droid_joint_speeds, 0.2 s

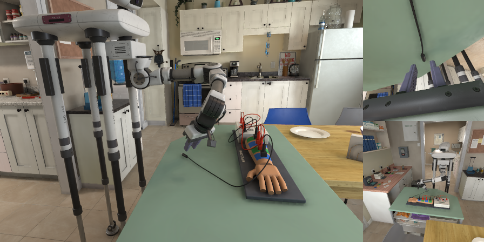R joints -4 94 104 99 62 98 132, 520 -269 60, -41 40 -82, -70 -71 0, 29. Torso joints 687. Base. Camera 625 -1049 392, -17 95 -27, 99 17 -3

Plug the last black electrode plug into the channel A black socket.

[-0.01, -0.01, 0.01, 0.01, 0.01, -0.01, 0.00, 0.74, 0.000, 0.000, 0.000, 0.00]
